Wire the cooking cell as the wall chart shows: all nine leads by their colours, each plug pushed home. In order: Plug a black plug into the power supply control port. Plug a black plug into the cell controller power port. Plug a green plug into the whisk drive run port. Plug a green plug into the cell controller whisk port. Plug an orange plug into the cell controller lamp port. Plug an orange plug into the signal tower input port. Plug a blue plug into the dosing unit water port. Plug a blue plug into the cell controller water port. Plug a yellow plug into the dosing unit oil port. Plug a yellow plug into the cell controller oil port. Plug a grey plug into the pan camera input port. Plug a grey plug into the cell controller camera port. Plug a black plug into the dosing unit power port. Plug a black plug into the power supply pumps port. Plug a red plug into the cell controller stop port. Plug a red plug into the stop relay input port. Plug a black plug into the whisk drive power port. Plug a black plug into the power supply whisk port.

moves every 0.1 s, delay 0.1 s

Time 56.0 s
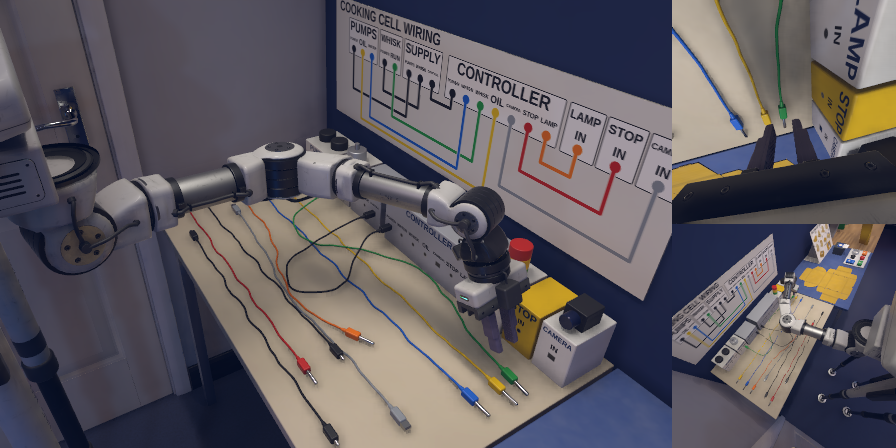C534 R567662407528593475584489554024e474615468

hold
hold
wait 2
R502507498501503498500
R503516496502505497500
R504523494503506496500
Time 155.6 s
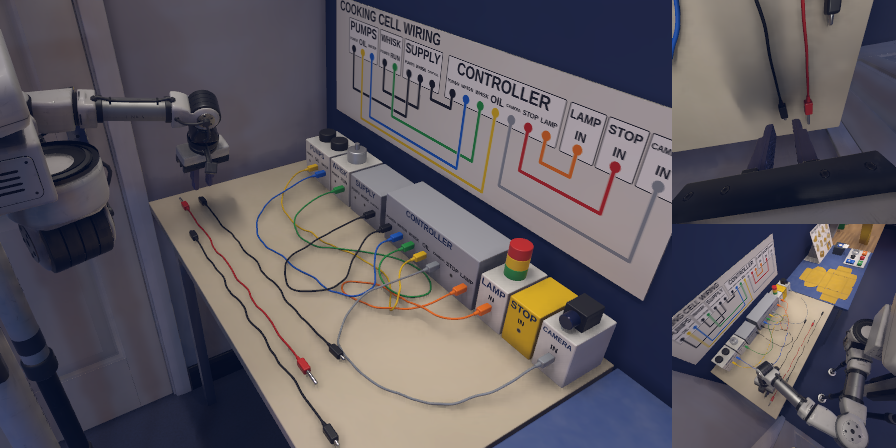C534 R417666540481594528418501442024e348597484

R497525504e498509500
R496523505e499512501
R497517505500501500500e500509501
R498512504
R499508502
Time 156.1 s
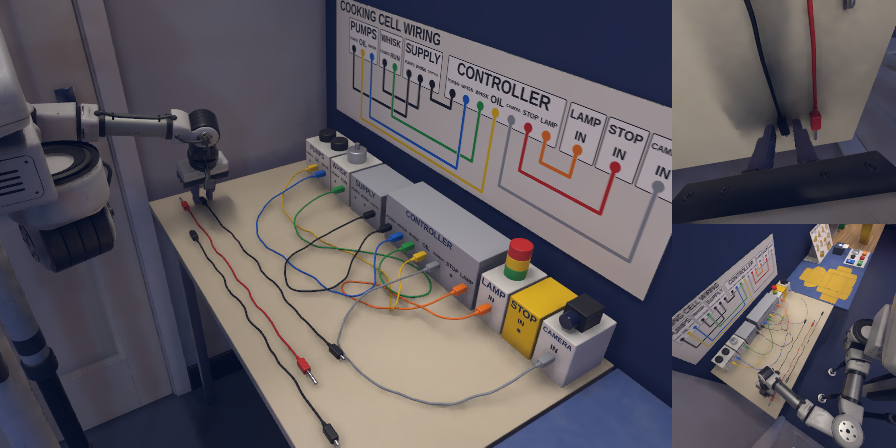C534 R415677542482594528417501445024e348602485

R499504501
hold
hold
R500500500500500500476
hold
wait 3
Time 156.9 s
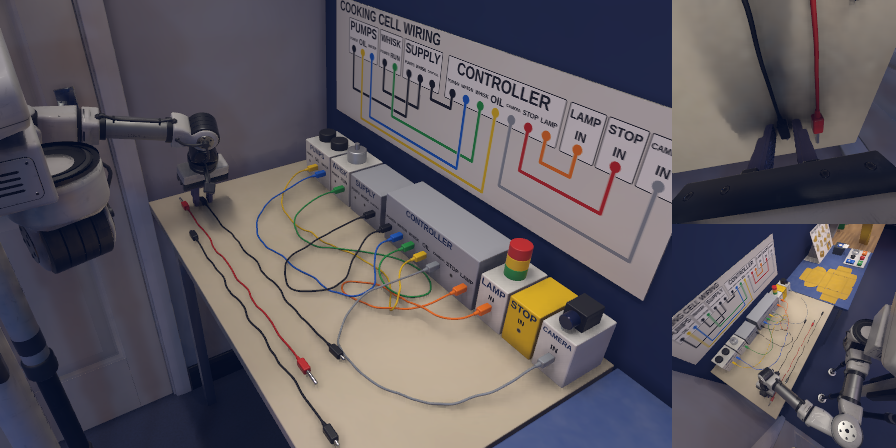C534 R415678543482594529417501445017e348603485

hold
R501498500
R503490501500501500500
R506482503500504500500
R508476504500510500500
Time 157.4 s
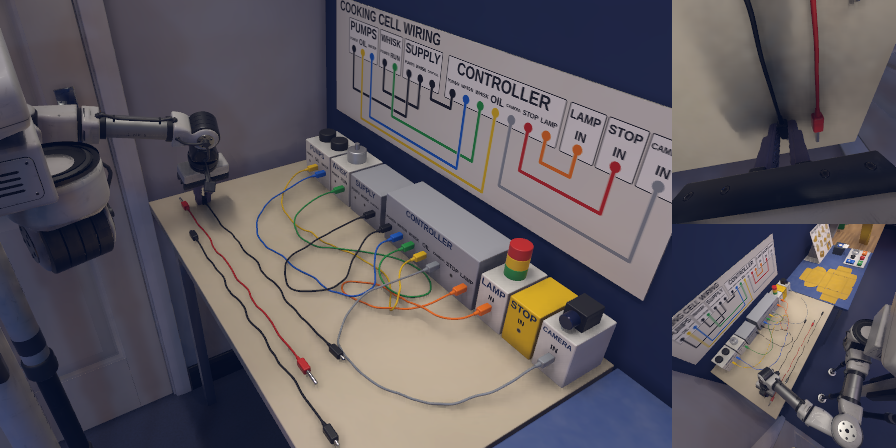C534 R416675543482594529416501446013e348601485

R509474506500516500500
R511474507500518500500e499484497
R514476508500519500500
R518480510500519500500
R521486512500519500500
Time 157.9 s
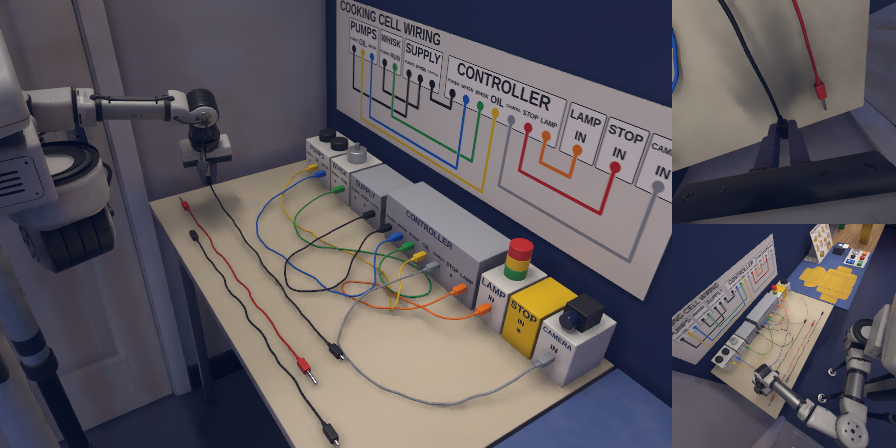C534 R422662546491594533404501473013e349595485

R523490514500518500500
R524494514500518500500e511500508
R525497514500519500500e513501509
R525499515500519500500e514505510
R526500515500519500500e514508510
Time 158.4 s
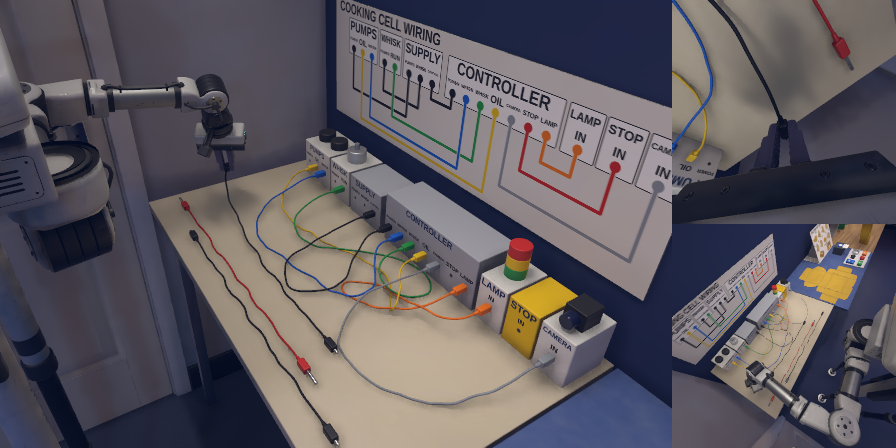C534 R434658553502594534400500506013e356596489

R526501514501519499500e514506509
R525502514501518499500
R525502514500518500500
R525503514500519500500
R525505514500519500500
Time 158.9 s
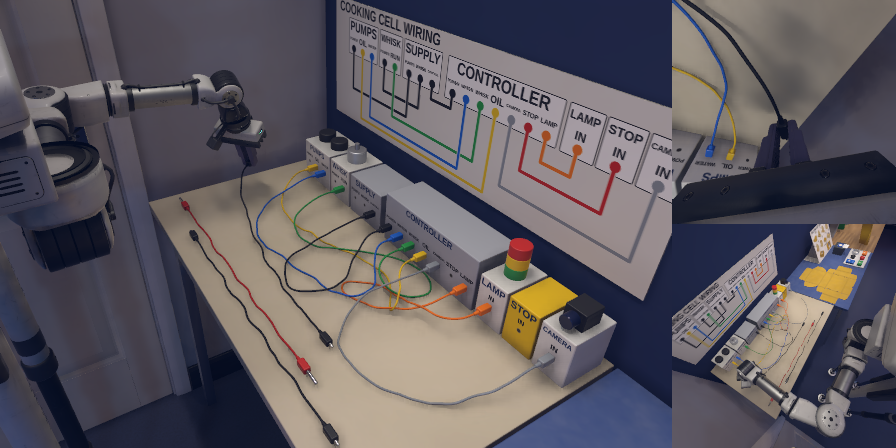C534 R447659561514594531408500539013e364601495

R524506515501519500500e519509509
R524508514500519500500e521508509
R524508514500519500500
R524509514500518499500
R524509514501518499500
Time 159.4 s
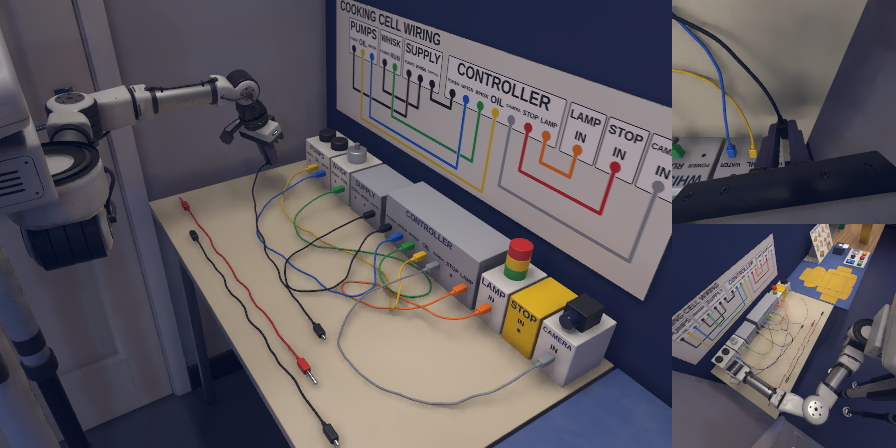C534 R460663568524594525427500568013e376606499

R523509514501518500500
R520507512501516500500
R516506509500512500500
R512505507500506500500e518502504
R510503506e512499501
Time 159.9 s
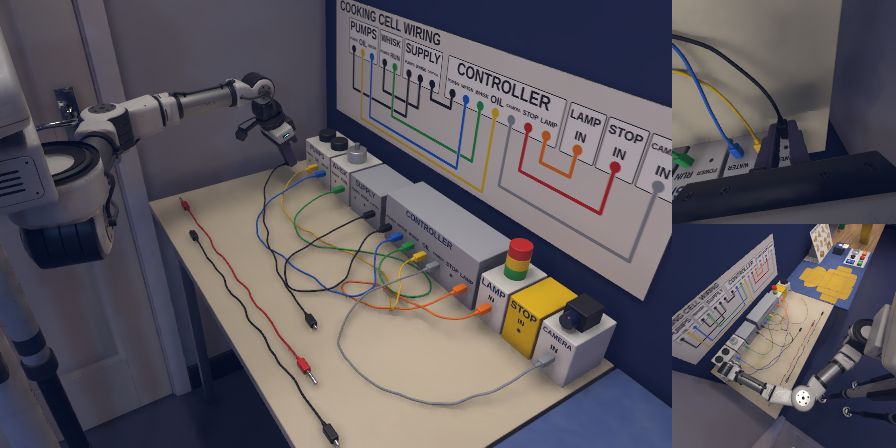C534 R470667575530594518447500585013e388611502

R506502504
hold
hold
hold
hold
R504500499
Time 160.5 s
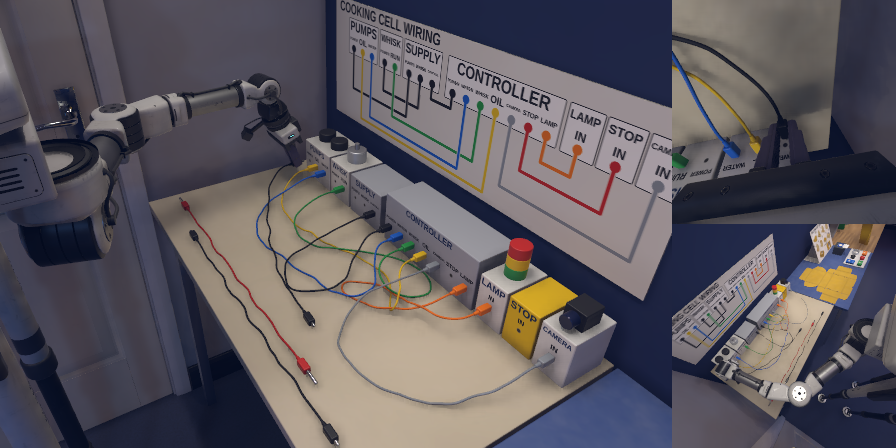C534 R472668576530594518447500585013e390611503

R507500499
R508501500
R506501502
R506500503
R507500503
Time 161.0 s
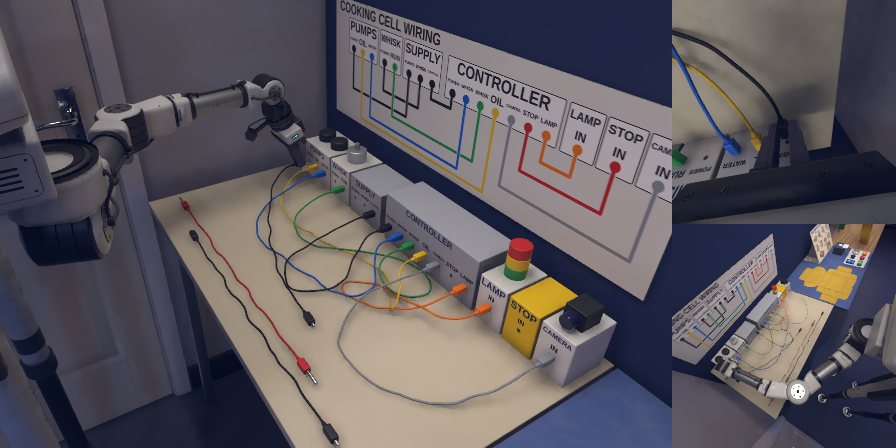C534 R475668576530594518447500585013e393611503

R508500504501500499500
R508500505
R509500505
R510500505501500498500
R508501504
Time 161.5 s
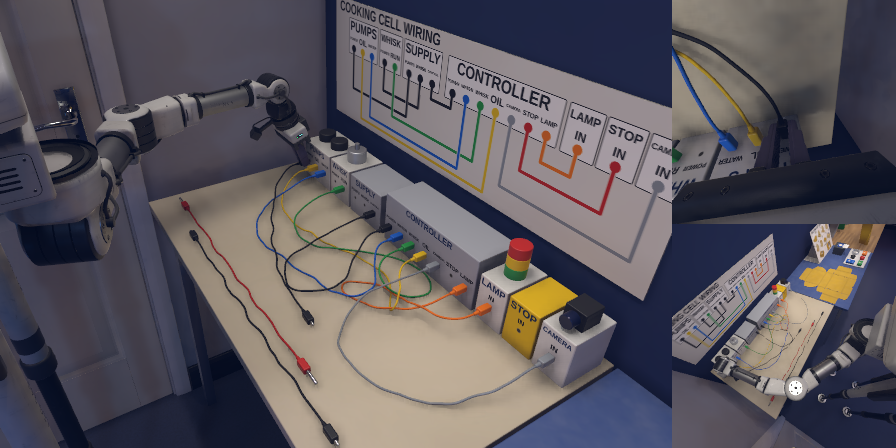C534 R478668578530594518447500585013e397612503

hold
hold
R504500502
R502501500502500499515
R501501500501500499511
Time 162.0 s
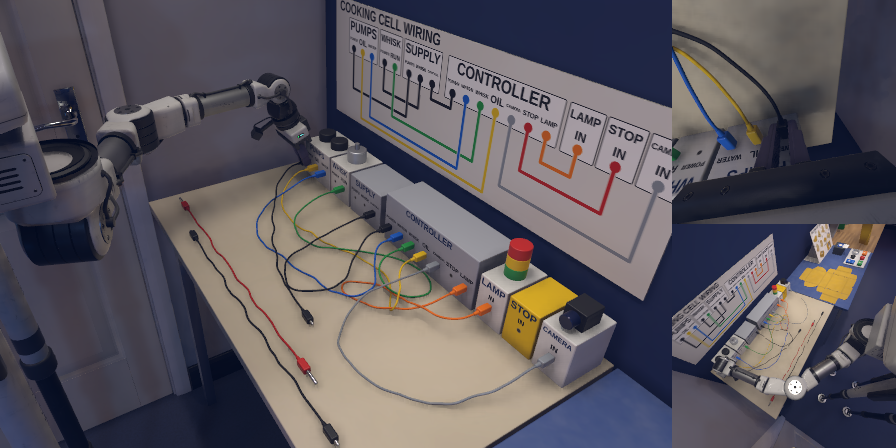C534 R478668578530593519448500585013e396612503

hold
hold
R499497500
R496488496
R492477490501501500500e482486499
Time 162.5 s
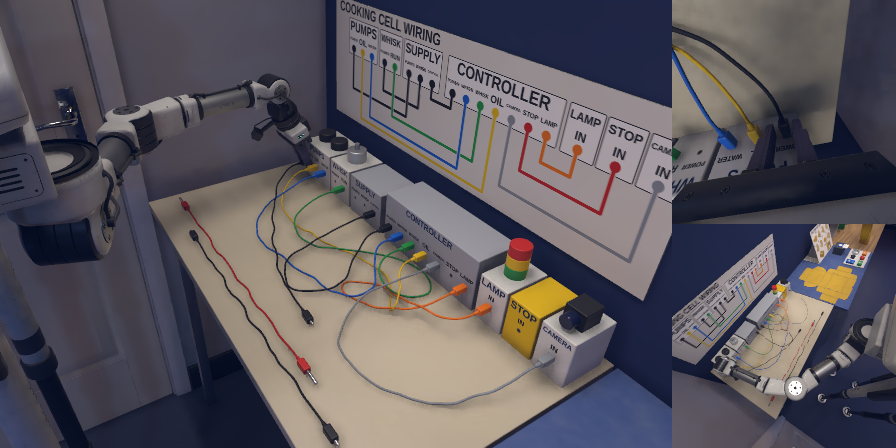C534 R478667577531593519448500585024e395611503

R489466479500506500500e473480496
R489463469500512500500e470480495
R494471457499517500500e469487493
R499484448499519501500e472494493
R504493443499520501500e477500494
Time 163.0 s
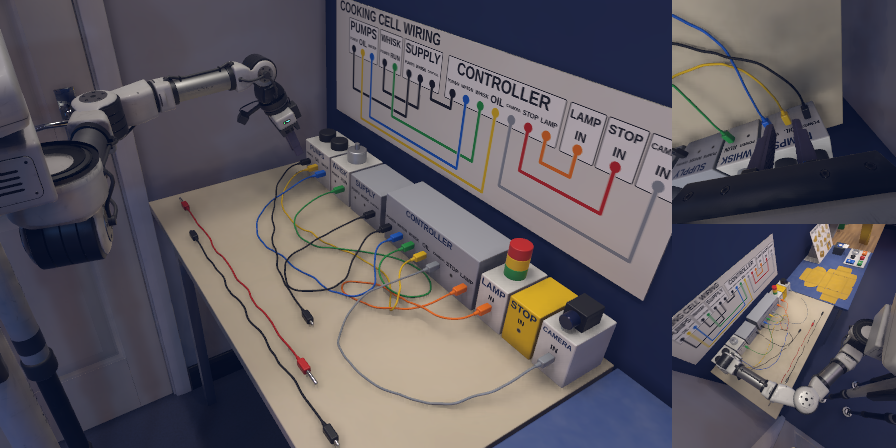C534 R474652559535593513467499594024e380604501

R505498442499521500500e481502495
R506501441499521500500e483504495
R506501441499521500500e487504496
R506501441499521500500e491503497
R506501441499521500500e494504498
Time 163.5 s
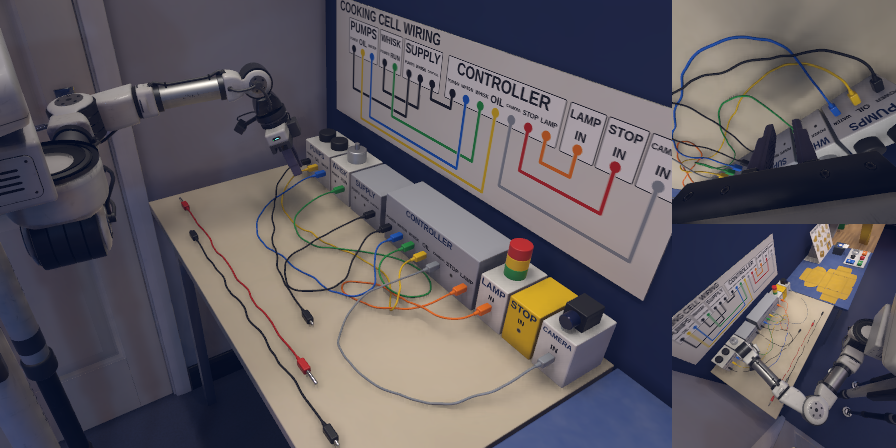C534 R477651529537593500503499600024e372605498

R505500441499521501500e497503499
R505500441499521501500e500502500
R505501442499521500500e500502500
R506500442500520500500
R505500442500520500500
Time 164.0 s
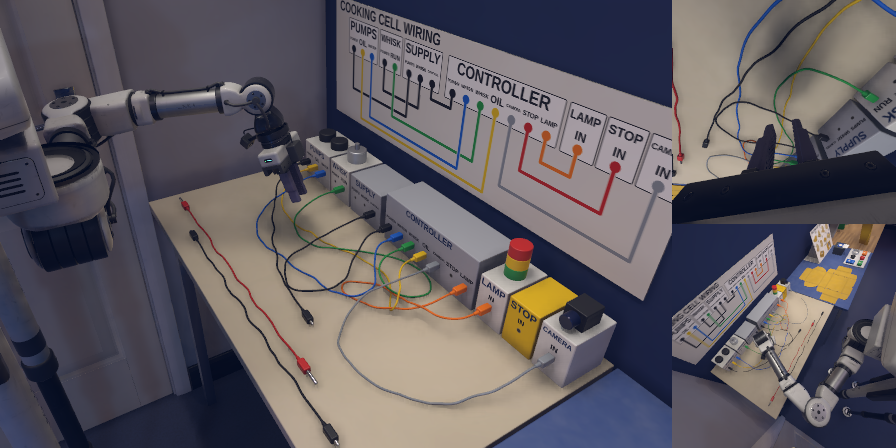C534 R480651499533593487539499592024e371606498

R505500442499521500500e510502504
R505501442499521500500
R505500442499520500500
R504502443500520500500e521502506
R504503444500520500500e526499506
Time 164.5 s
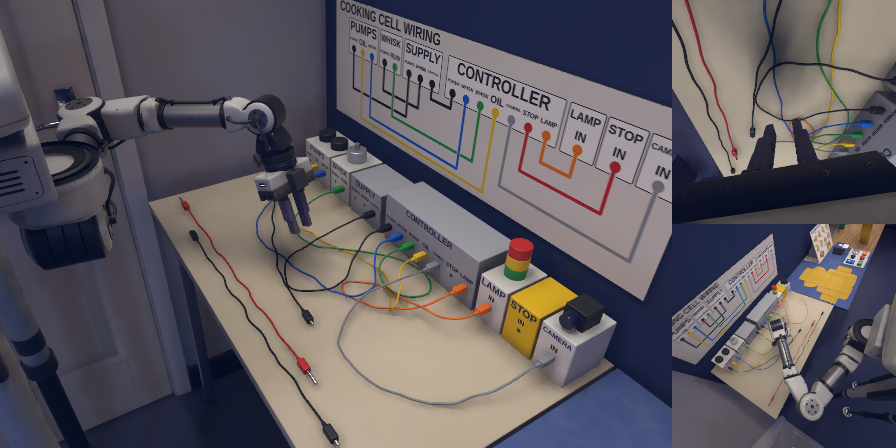C534 R482652469527593476569498572024e379607500

R504510445500520500500
R504517448499520500500
R503521458499517500500
R501520469500513500500e522507502
R501515481500507500500
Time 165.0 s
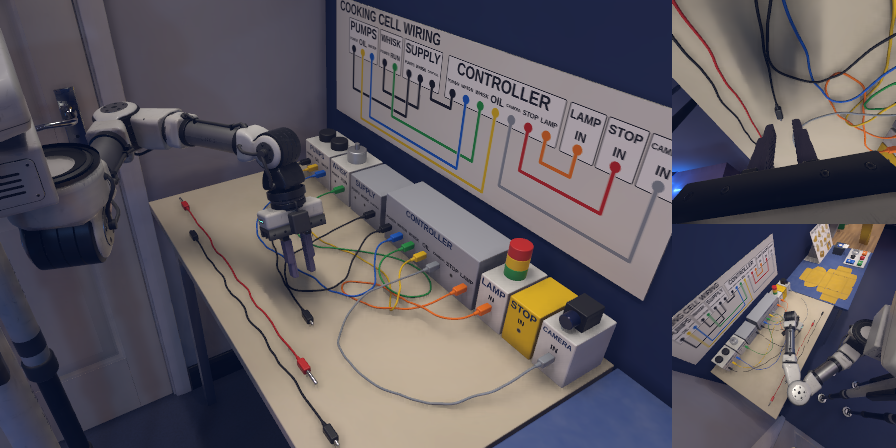C534 R484660445518594470588498547024e394611503

R501510488500503500500
R500506494
R500502498
hold
hold
hold
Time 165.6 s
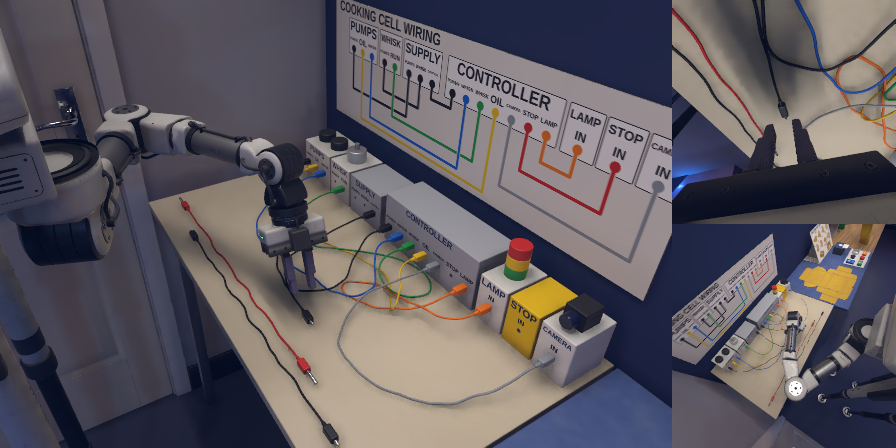C534 R484663442517594469590498545024e396612503

R501508499500499500500
R501516497500498500500
R502523495500497500500
R502525494500497500500
R503522494e506508500
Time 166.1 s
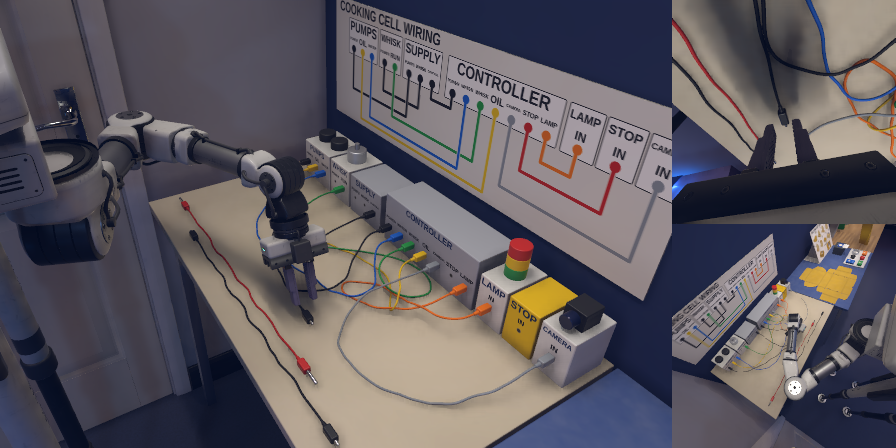C534 R485671440518594470588499548024e397616503

R503517495
R502512496
R501508497
hold
hold
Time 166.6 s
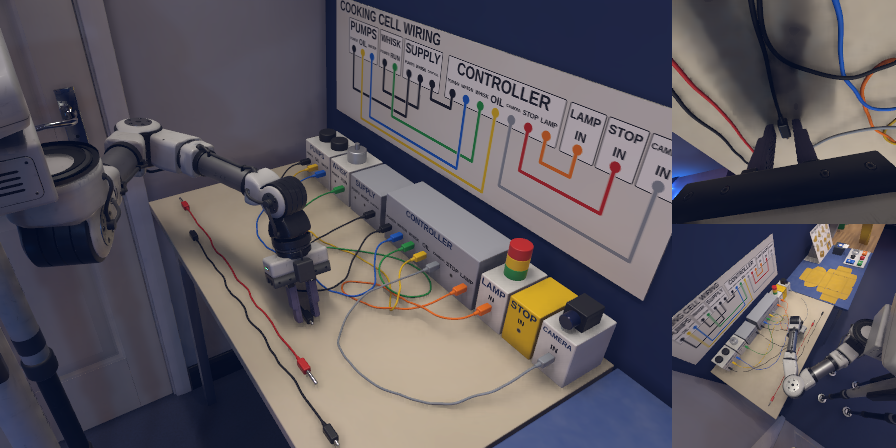C534 R486677438518594470588499548024e399619503

R500500500
R500500500500500500476
hold
hold
hold
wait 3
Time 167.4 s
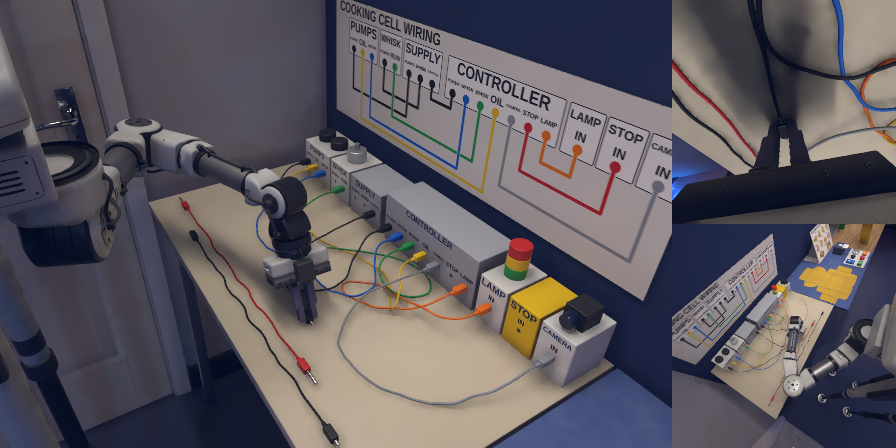C534 R486677438518594470588499548013e399619503

hold
R500495502500499500500
R500484505500497500500
R500474509500493500500
R500468513500487500500
R500468520500483500500e482480500
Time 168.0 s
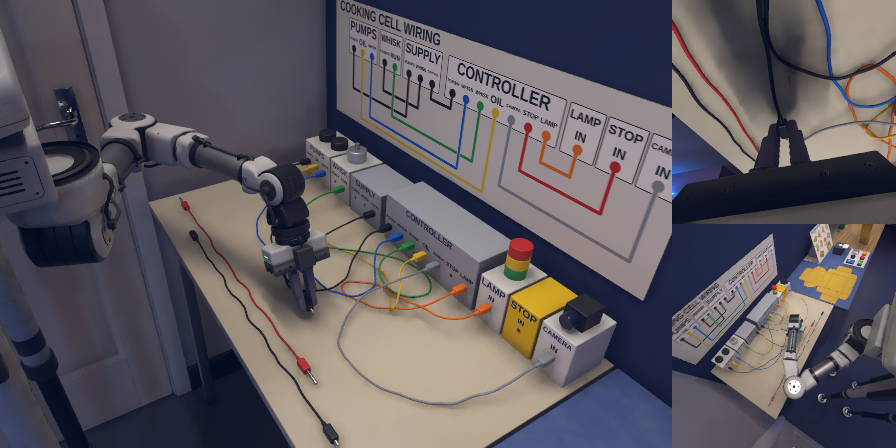C534 R486668441521594472582499557013e396614503

R500472527500481500500
R500479533500481500500
R500488537500481500500
R499495539500481500500
R499499541500481500500e480497496
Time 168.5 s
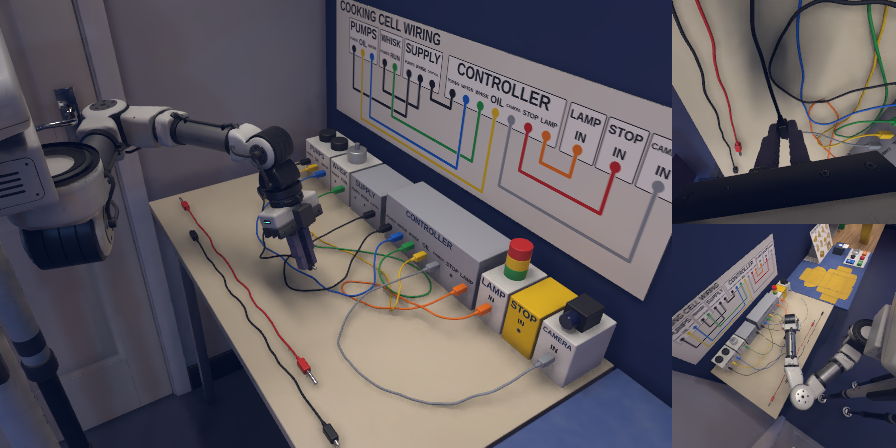C534 R486658459530593480558499581013e385609502

R499500541500481500500e482496496
R500500541500481500500e484494496
R500501540500481500500e488498497
R499500541500481500500e490498496
R499499541501481500500
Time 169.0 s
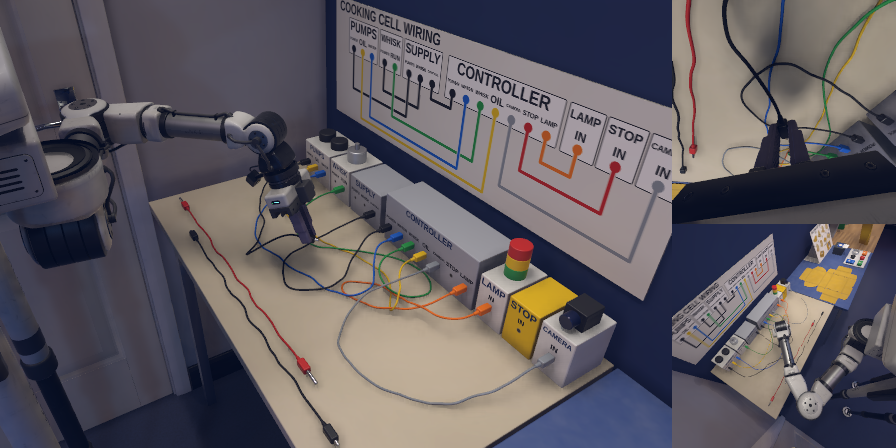C534 R485658480534593490527500596013e377607500

R499500540500481500500
R500499540500482500500
R500501540500482500500
R502502541501481500500e502495501
R506503540501481500500e507494502
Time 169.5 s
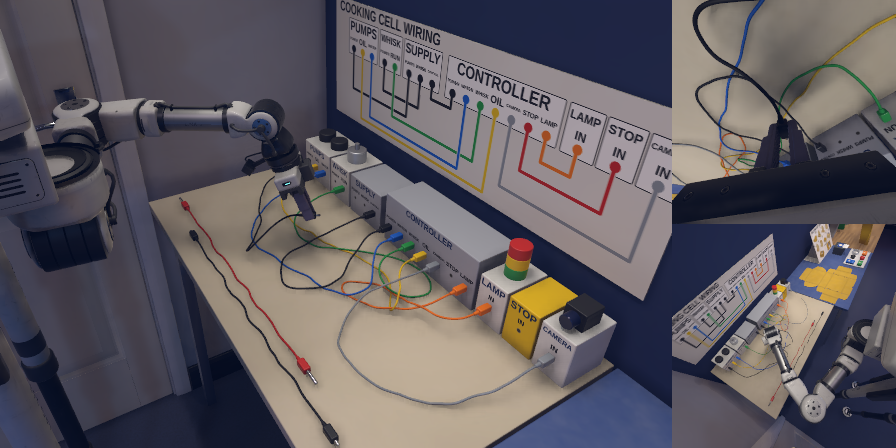C534 R485658501535593502494501600013e375607499

R511506538501481500500e514497504
R516510535500481500500e518501505
R520510533500481500500
R523512530501481500500
R523511526501483500500
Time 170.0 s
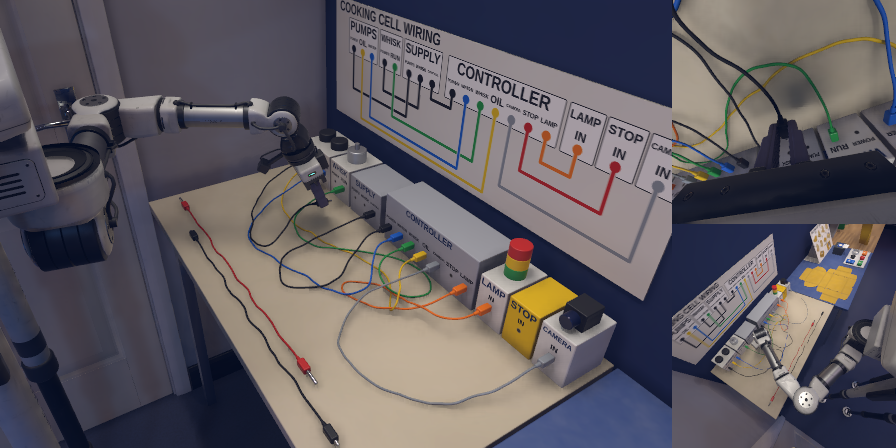C534 R494663520532594513460501592013e386607502

R520511521501486500500
R515508516501491499500
R511506511
R507503507500499500500e509500501
R503502503e505498501
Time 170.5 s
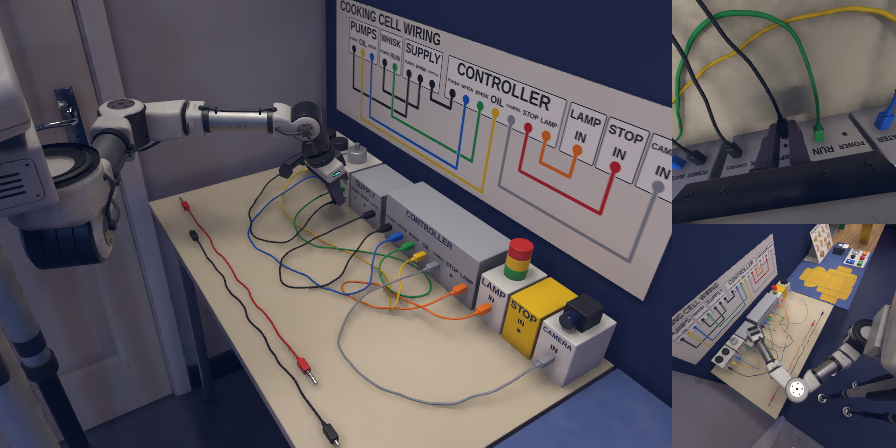C534 R501667527530594518448501585013e395609503

R501500501e501499500
hold
hold
hold
R504500498
R508500497
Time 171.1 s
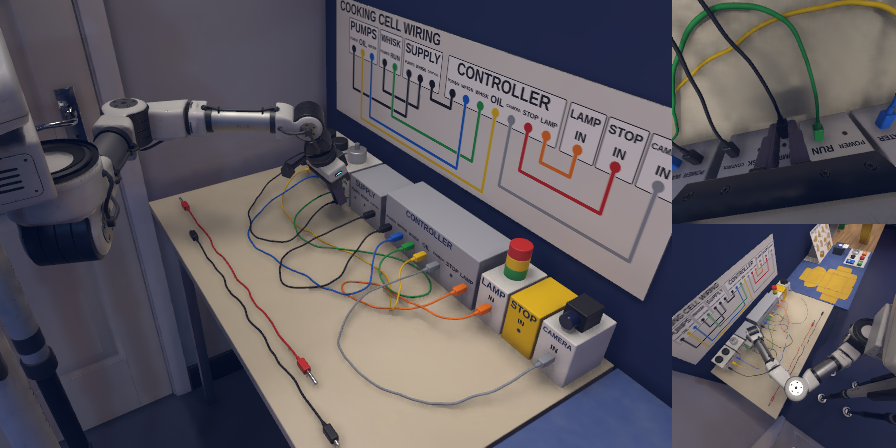C534 R501667528530594518448501585013e396609503

R509501499
R507500502
R506500504
R507500503
R508500504500500499500
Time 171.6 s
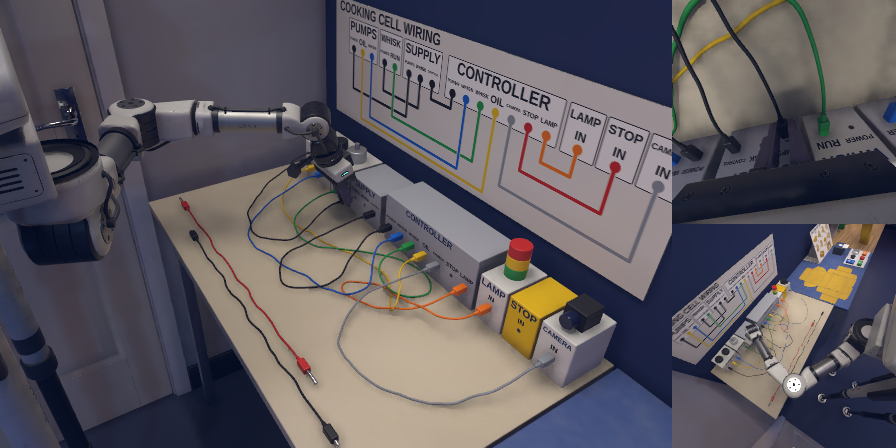C534 R505668528530594518448501585013e400609503

R509500505501500498500
R509500505e506499501
R510500505e506498500
R508500504
hold
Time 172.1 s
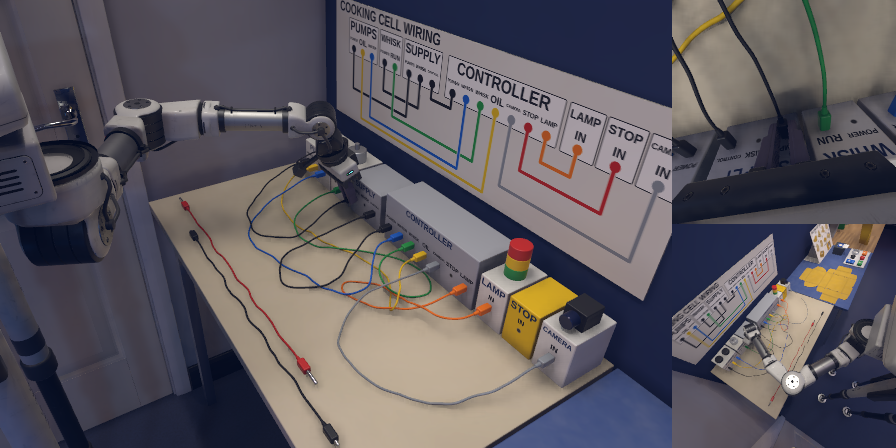C534 R508668529530594518447501585013e402609503

hold
R503500501
R500500500501500498514
R500500499501500498511
hold
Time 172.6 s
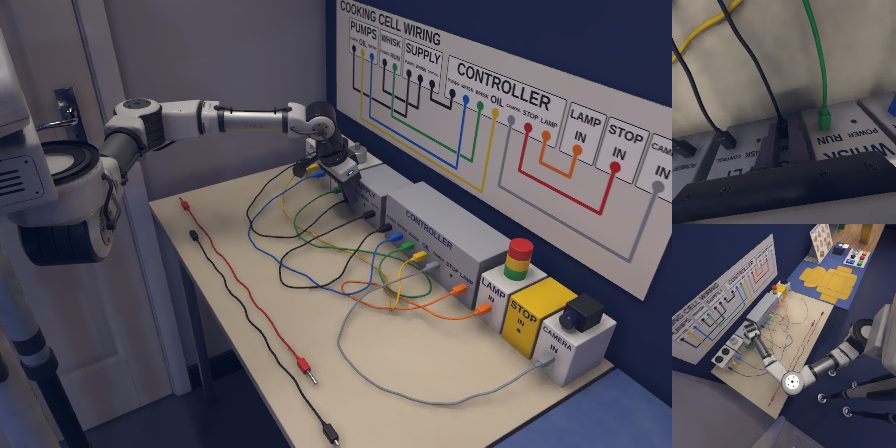C534 R508668529531593519447501585013e401609503

hold
hold
hold
R499498500
R495489496
